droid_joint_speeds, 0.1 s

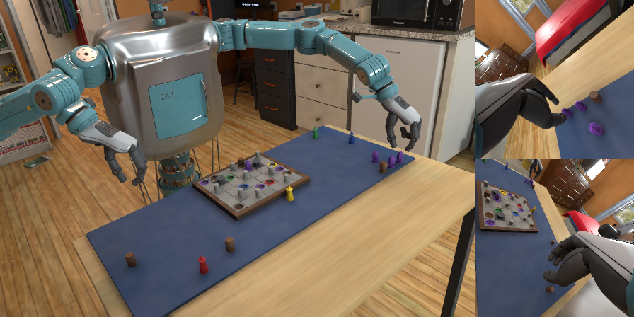R joints 66 70 -40 112 86 -71 -3, 512 -311 948, 0 0 -100, 79 62 0, 21, tips 15 29 124, 24 65 125, 6 65 125. L joints 100 39 -102 54 76 -45 34, 725 374 842, 0 0 -100, -99 -17 0, 12, tips 15 -28 124, 15 -66 125, 6 -44 73. Torso joints 214. Base. Camera 1234 -482 1341, -74 47 -48, 58 81 -11

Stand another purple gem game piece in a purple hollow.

[0.00, 0.01, 0.00, 0.00, 0.01, 0.01, 0.00, 0.79, 0.000, 0.000, 0.000, 0.000, 0.000, 0.000, 0.000, 0.000, 0.000, -0.12, -0.05, 0.01, -0.08, -0.05, 0.10, 0.03, 0.86, 0.000, 0.000, 0.000, 0.000, 0.000, 0.000, 0.000, 0.000, 0.000, 0.000, 0.000, 0.000, 0.00]
